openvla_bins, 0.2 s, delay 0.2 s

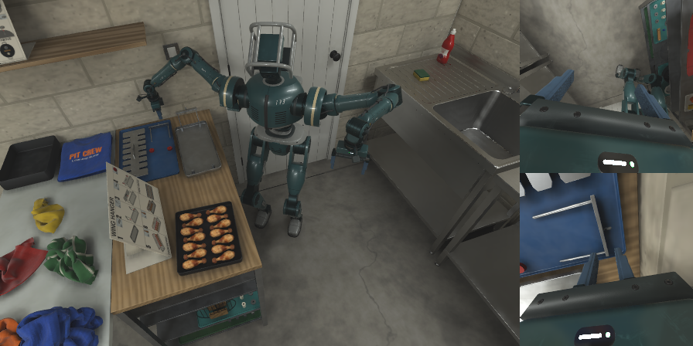R -614 -355 1859, 4 64 77, -30 -72 62, 30. L 354 -20 1216, 6 68 73, -94 -20 26, 110. Base. Camera 1998, -6 -68 -73

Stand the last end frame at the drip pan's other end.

129 140 141 128 128 128 70 128 128 128 128 128 128 255 128 128 128
